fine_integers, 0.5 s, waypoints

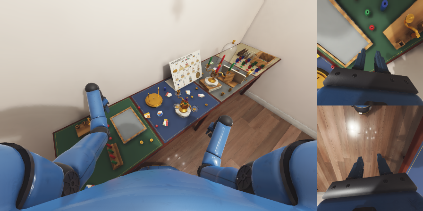R 394 -406 824, 0 0 -100, 66 75 0, 41. L 563 414 913, -11 -2 -99, 28 96 -5, 29. Base. Head -1 54. Camera 103 -1 1621, 58 -1 -81, -1 -100 0
39371,-40556,82393,11065,29395,4,4112,56326,41447,91277,-4336,-30010,487,2853,0,0,0,-101,9498

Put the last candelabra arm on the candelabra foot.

39364,-40556,82396,11066,29396,-2,4112,53603,54415,89988,7131,-30440,-273,2853,-3,20,3,-91,9499
